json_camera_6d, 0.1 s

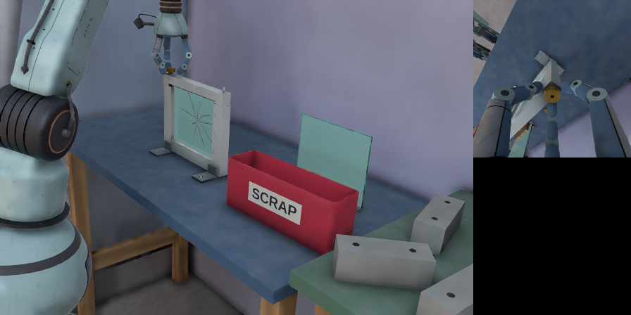R -182 -246 1353, -5 93 37, 64 -25 72, 35, tips 0 -25 146, 22 13 147, -22 13 146. Base. Camera 512, 5 -93 -36
{"arm": {"position": [-0.182, -0.246, 1.353], "rotation": [-0.763, -0.275, 0.585, 0.645, -0.249, 0.723], "gripper": 0.035, "thumb": [0.000, -0.025, 0.146], "index": [0.022, 0.013, 0.147], "middle": [-0.022, 0.013, 0.146]}, "base": [0.000, 0.000, 0.000]}

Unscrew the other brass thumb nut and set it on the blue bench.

{"arm": {"position": [-0.182, -0.246, 1.353], "rotation": [-0.351, -0.361, 0.864, 0.935, -0.085, 0.345], "gripper": 0.035, "thumb": [0.000, -0.026, 0.147], "index": [0.021, 0.013, 0.147], "middle": [-0.022, 0.013, 0.146]}, "base": [0.000, 0.000, 0.000]}
